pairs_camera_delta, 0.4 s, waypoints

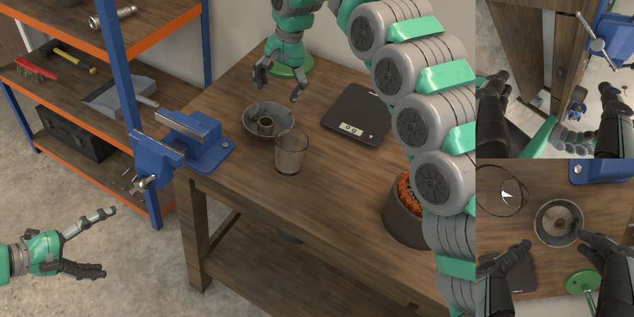R 95 -166 983, -8 62 78, -82 -48 30, 69, tips 0 -44 145, 12 42 147, -12 42 147. L -278 174 849, 73 -5 68, 27 -89 -35, 126, tips 0 75 145, 12 -74 147, -12 -74 147. Camera 1648, 1 -67 -74

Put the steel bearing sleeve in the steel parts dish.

done
